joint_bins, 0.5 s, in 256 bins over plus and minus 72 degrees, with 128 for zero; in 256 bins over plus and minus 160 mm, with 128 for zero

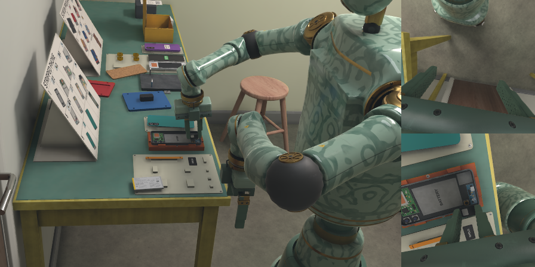R joints 49 57 -62 108 104 -113 -8, 389 -312 54, -12 -5 -99, -99 -2 12, 25. L joints 91 37 -106 127 103 -93 121, 335 126 118, 0 1 -100, 0 100 1, 110. Torso joints 368. Base. Camera 581 1031 859, -14 -85 -51, -99 10 9

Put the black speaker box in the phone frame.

123 135 130 120 127 134 111 54 128 128 128 128 128 128 128 255 128 128 128 128
